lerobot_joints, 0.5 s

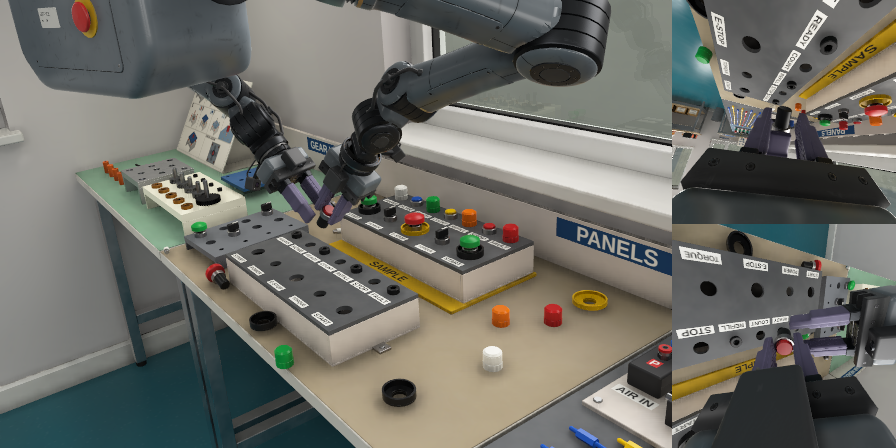R joints 61 43 -101 119 -35 -17 -33, 309 -10 181, 0 60 -80, 0 80 60, 27. L joints 62 48 -108 118 -22 -8 48, 310 26 173, 0 -71 -71, 100 0 0, 34. Torso joints 589. Base. Camera -474 -803 601, 66 66 -37, 67 -73 -10
{"right_j1.pos": 60.8, "right_j2.pos": 42.9, "right_j3.pos": -101.4, "right_j4.pos": 119.2, "right_j5.pos": -34.8, "right_j6.pos": -17.1, "right_j7.pos": -33.3, "right_grip.pos": 29, "left_j1.pos": 61.7, "left_j2.pos": 48.1, "left_j3.pos": -108.5, "left_j4.pos": 117.6, "left_j5.pos": -21.6, "left_j6.pos": -8.2, "left_j7.pos": 48.5, "left_grip.pos": 37, "t1.pos": 588.8, "forward.pos": 0.0, "left.pos": 0.0, "turn_left.pos": 0.0}

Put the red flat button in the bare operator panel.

{"right_j1.pos": 66.4, "right_j2.pos": 38.6, "right_j3.pos": -103.9, "right_j4.pos": 118.8, "right_j5.pos": -52.3, "right_j6.pos": -24.1, "right_j7.pos": -19.0, "right_grip.pos": 1, "left_j1.pos": 70.5, "left_j2.pos": 53.9, "left_j3.pos": -110.4, "left_j4.pos": 118.3, "left_j5.pos": -35.6, "left_j6.pos": -8.9, "left_j7.pos": 55.3, "left_grip.pos": 17, "t1.pos": 589.3, "forward.pos": 0.0, "left.pos": 0.0, "turn_left.pos": 0.0}
